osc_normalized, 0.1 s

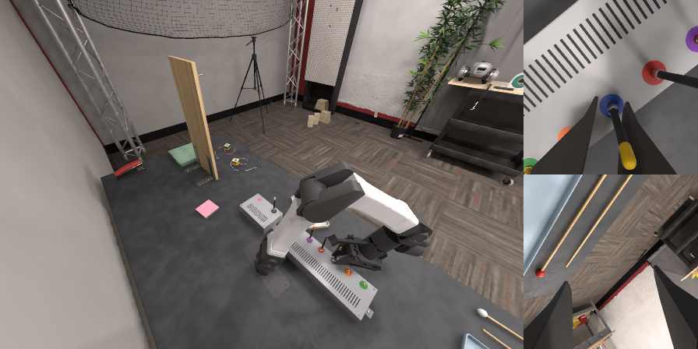R 363 -298 176, 74 4 -67, 37 81 46, 75. L 247 164 64, -23 23 -95, 66 75 2, 24. Camera -112 70 656, 44 63 -64, 82 -57 0

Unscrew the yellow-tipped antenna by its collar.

[0.000, 0.000, 0.000, 0.000, 0.000, 0.000, -1.00, 0.002, -0.004, -0.003, -0.004, 0.002, -0.302, 0.36]
